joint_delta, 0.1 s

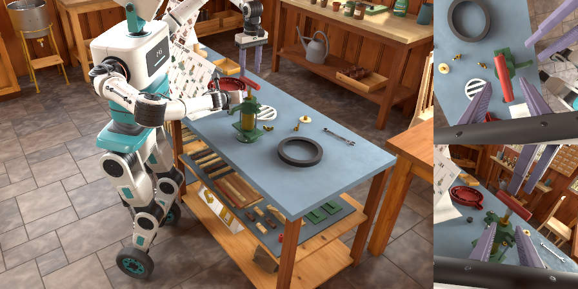R joints 96 38 -111 110 -25 10 -85, 451 87 281, 14 92 -37, 97 -5 25, 40. L joints 135 32 -126 93 -53 82 1, 469 190 342, 0 0 -100, -71 -71 0, 60. Torso joints 385. Base. Camera 771 -1263 1037, -24 77 -59, 96 29 -1

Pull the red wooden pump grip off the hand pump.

R292475640442513495448500 L489509504511482492559499 B500500500
